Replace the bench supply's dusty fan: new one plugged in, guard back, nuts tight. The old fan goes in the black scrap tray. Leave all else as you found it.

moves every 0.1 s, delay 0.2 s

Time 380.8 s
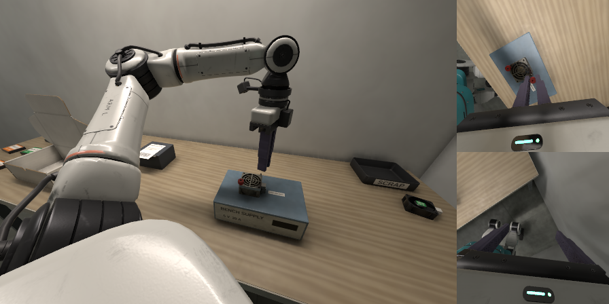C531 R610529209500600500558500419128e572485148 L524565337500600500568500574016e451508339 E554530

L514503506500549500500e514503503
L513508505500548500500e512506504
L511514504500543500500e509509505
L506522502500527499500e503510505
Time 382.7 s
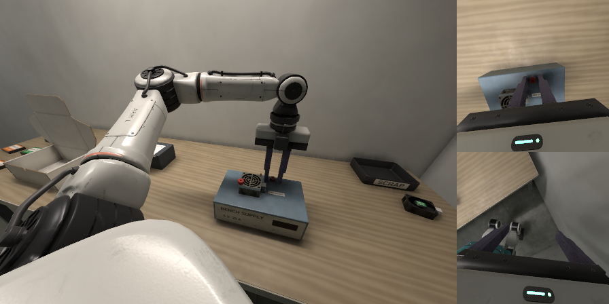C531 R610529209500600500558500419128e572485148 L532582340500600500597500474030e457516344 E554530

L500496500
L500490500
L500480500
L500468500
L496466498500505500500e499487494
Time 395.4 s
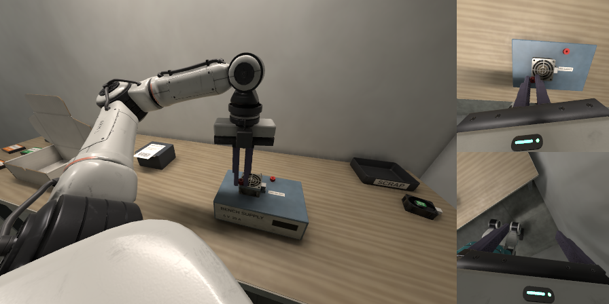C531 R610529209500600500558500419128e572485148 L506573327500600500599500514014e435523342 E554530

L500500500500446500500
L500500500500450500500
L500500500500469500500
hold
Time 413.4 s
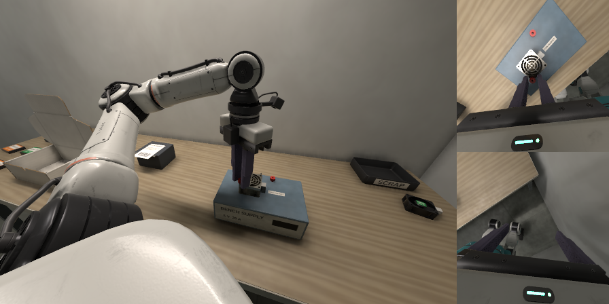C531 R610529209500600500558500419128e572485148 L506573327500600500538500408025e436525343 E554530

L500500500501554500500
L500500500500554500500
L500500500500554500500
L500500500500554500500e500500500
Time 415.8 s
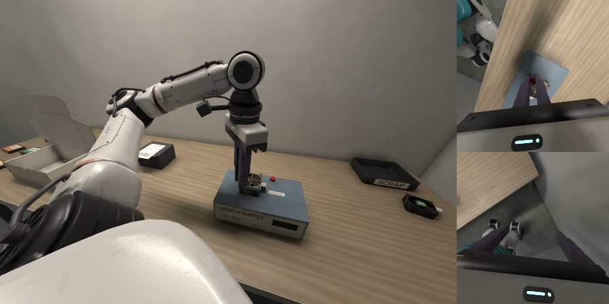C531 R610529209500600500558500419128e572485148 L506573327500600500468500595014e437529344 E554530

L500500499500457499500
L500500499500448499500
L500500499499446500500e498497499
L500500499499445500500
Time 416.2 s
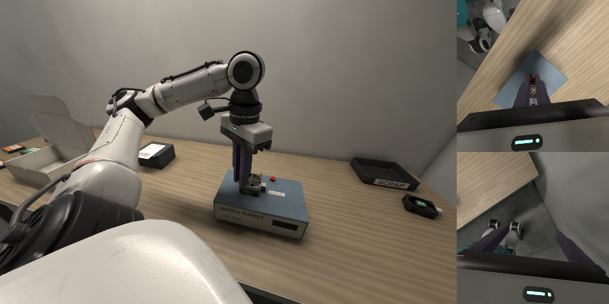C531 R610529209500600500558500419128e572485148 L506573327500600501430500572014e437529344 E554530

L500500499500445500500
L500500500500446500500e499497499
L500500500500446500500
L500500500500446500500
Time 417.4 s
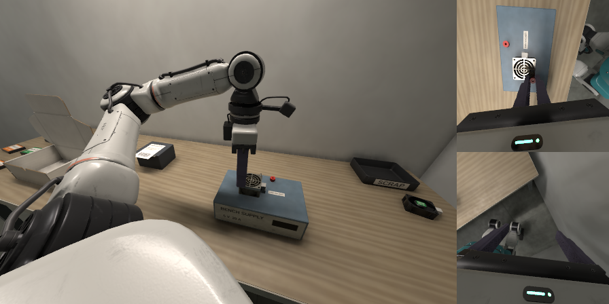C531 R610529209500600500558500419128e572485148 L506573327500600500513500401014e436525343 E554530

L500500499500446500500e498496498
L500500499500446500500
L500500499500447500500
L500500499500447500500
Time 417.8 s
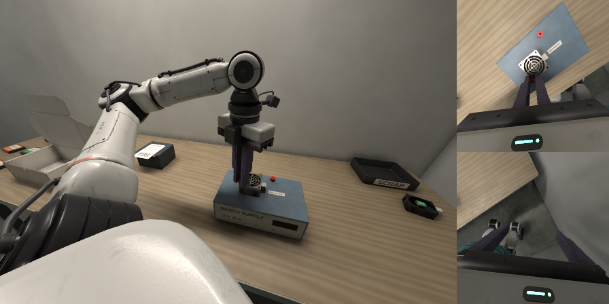C531 R610529209500600500558500419128e572485148 L506573327500600500582500443014e435524342 E554530

L500500499500446500500e499495498
L500500499500446500500
L500500499499446500500
L500499499499446500500e499495498
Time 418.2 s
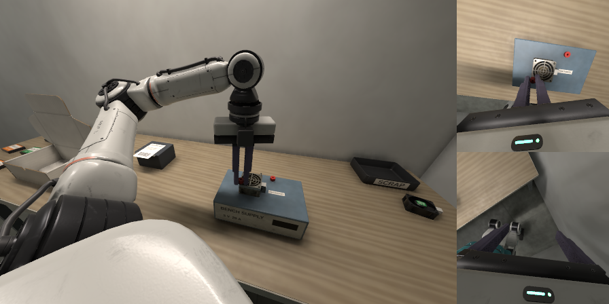C531 R610529209500600500558500419128e572485148 L506572327500600500598500522014e435522342 E554530

L500499499500450500500
L500499499500469500500
L500499499
hold
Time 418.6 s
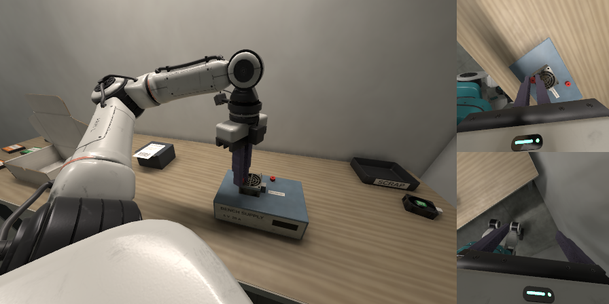C531 R610529209500600500558500419128e572485148 L506572327500600500556500583014e434521341 E554530

L500499499500500500500
hold
hold
L500493499
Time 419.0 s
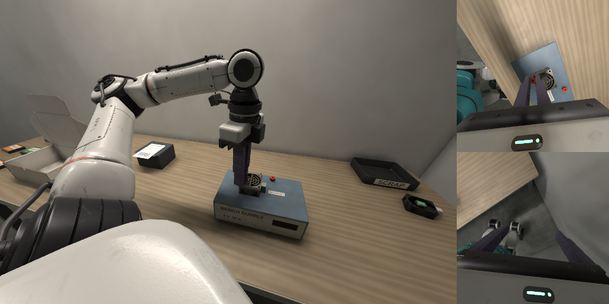C531 R610529209500600500558500419128e572485148 L506572327500600500552500585014e434521341 E554530

L501486499500504500500
L506483496500518500500
L510485494500534500500
L512491493500546500500e513490500
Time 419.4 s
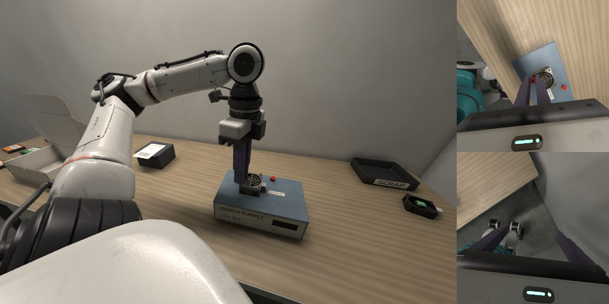C531 R610529209500600500558500419128e572485148 L507568327500600500557500582014e436519341 E554530

L512496493500551500500e513493501
L511498493500553500500e513496502
L511499493500553500500e513497502
L512499492500553500500e514498502
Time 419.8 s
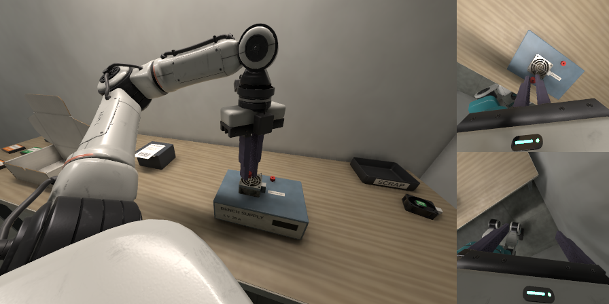C531 R610529209500600500558500419128e572485148 L512565324500600500597500524014e442515341 E554530

L512500492500553500500e514499502
L512500493500553500500e514499502
L511501493500553500500e514500502
L511502493500553500500e514501502
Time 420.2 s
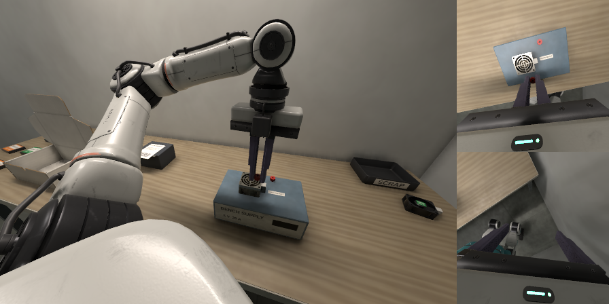C531 R610529209500600500558500419128e572485148 L517564320500600500584500446014e448515342 E554530

L512502493500553500500e514502502
L512504493500553500500e515503502
L511509493500550500500e514505503
L508519494500534500500e509508504
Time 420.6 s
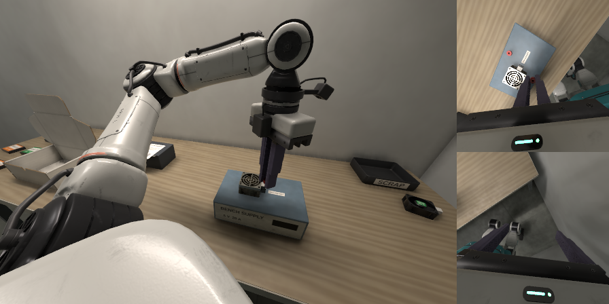C531 R610529209500600500558500419128e572485148 L522565317500600500518500402014e455515343 E554530

L505529497500517499500e503511504
L502530499500507499500
L500525499
L500518500500500500500
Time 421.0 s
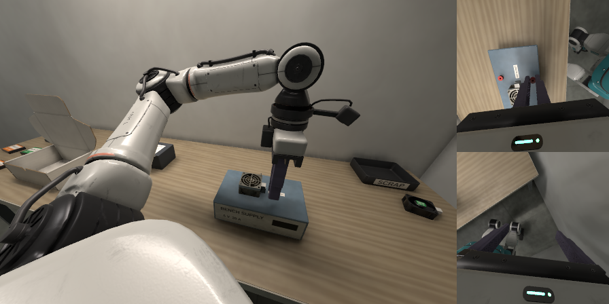C531 R610529209500600500558500419128e572485148 L525575315500600500474500403014e458520345 E554530

L500511500
L500505500
hold
hold
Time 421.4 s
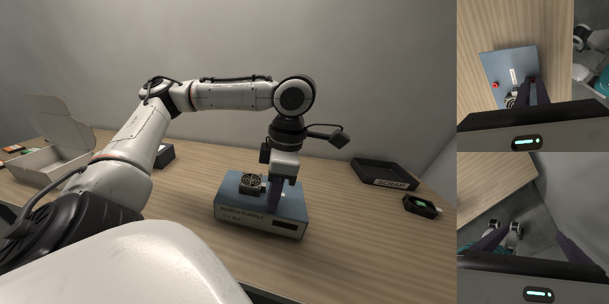C531 R610529209500600500558500419128e572485148 L526582315500600500473500404014e458522346 E554530

hold
L500501500500500500540
L500501500500500500540
L500501500500500500540
L500501500500500500540
L500501501500500500540
L500500501500500500534
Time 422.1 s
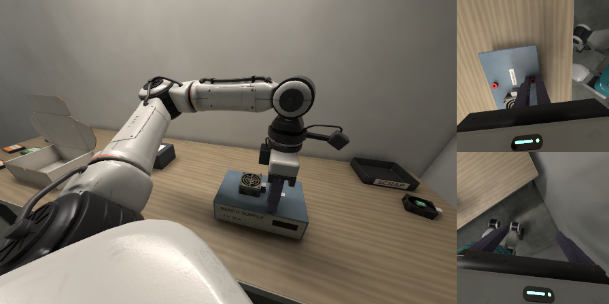C531 R610529209500600500558500419128e572485148 L526582315500600500473500404031e457522346 E554530

L500499500
hold
hold
hold
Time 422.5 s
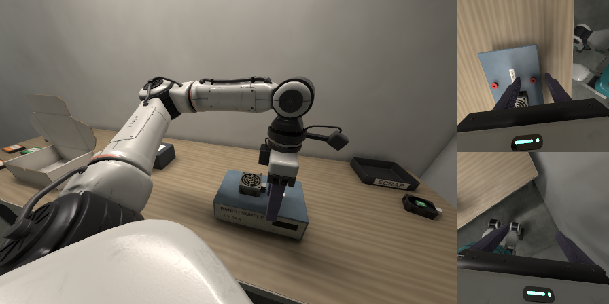C531 R610529209500600500558500419128e572485148 L526582315500600500473500404076e457522346 E554530

L500497500
L500491500
L500481500
L500470500
L498467503e499486495
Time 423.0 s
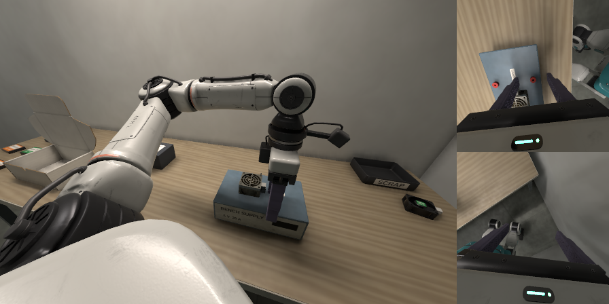C531 R610529209500600500558500419128e572485148 L525579315500600500473500404076e458521345 E554530

L493472509
L486482519
L479492531
L478502533
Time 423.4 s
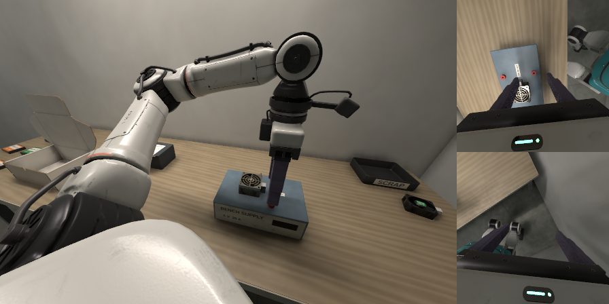C531 R610529209500600500558500419128e572485148 L523566318500600500473500404076e454518344 E554530

L481512527
L488518518
L495521508
L499518501
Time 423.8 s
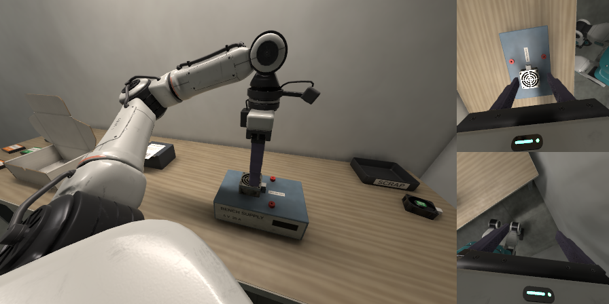C531 R610529209500600500558500419128e572485148 L515568330500600500473500404076e444525345 E554530

L500513500
L501507500
hold
hold
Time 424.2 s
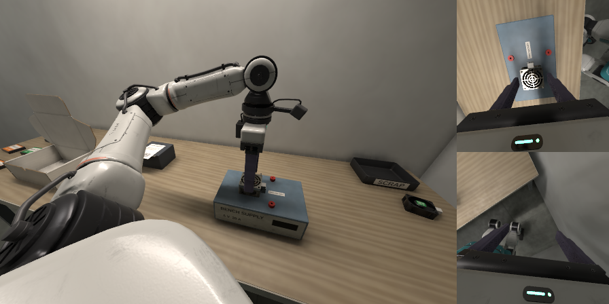C531 R610529209500600500558500419128e572485148 L514575332500600500473500404076e443527345 E554530

hold
hold
hold
L500500500500500500494
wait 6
L500500500500500500494
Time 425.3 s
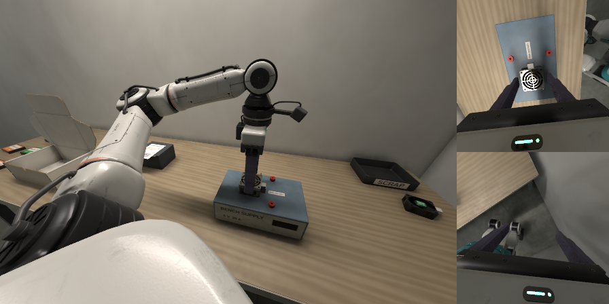C531 R610529209500600500558500419128e572485148 L514575331500600500473500404070e443527345 E554530

hold
L500500500500500500494
hold
L500500500500500500494
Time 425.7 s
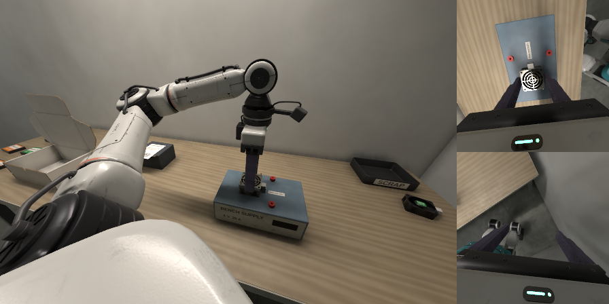C531 R610529209500600500558500419128e572485148 L514575331500600500473500404059e443527345 E554530

hold
L500500500500500500494
L500497500
L500491500
L500485500e502491498
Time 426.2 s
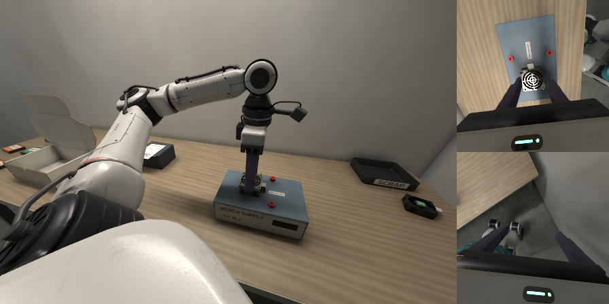C531 R610529209500600500558500419128e572485148 L514575331500600500473500404059e443527345 E554530

L501480500
L509481498
L522486494
L534492490
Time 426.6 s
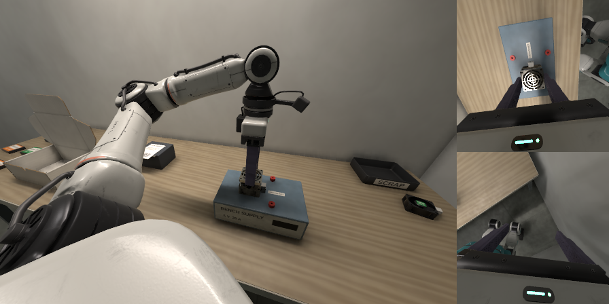C531 R610529209500600500558500419128e572485148 L515568331500600500473500404059e445523345 E554530

L543497488
L544503488
L540509489e536492495
L529517492e523498497
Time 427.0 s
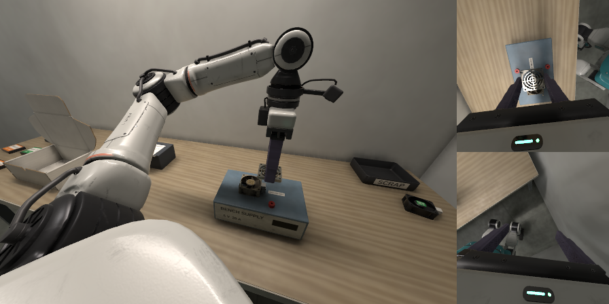C531 R610529209500600500558500419128e572485148 L531565327499600500473500404059e463517344 E554530

L514526496e510506501
L504528500
L500525501
L500519500500500500500
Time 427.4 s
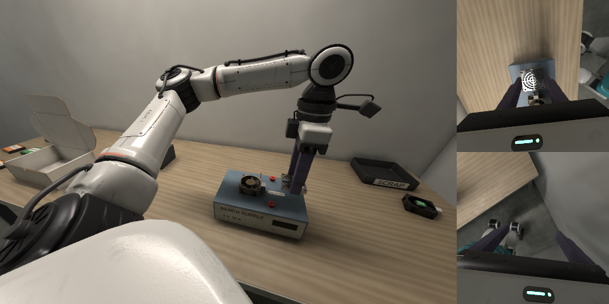C531 R610529209500600500558500419128e572485148 L541574324500600500473500404059e469519344 E554530

L500512500
L500506500
hold
hold
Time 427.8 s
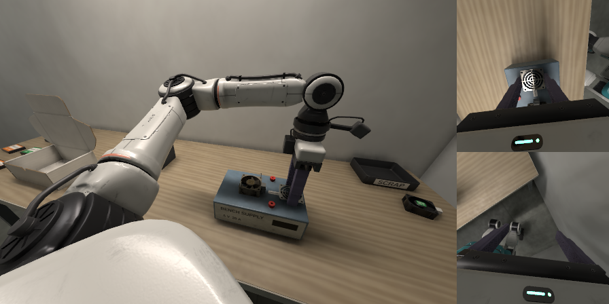C531 R610529209500600500558500419128e572485148 L541582324500600500473500404059e469521345 E554530

L500501500500500500517
hold
hold
hold
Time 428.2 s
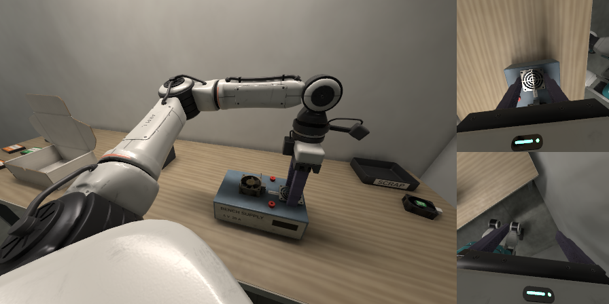C531 R610529209500600500558500419128e572485148 L541582324500600500473500404071e469521345 E554530

L500499500
L500493500
L500485500
L500474500
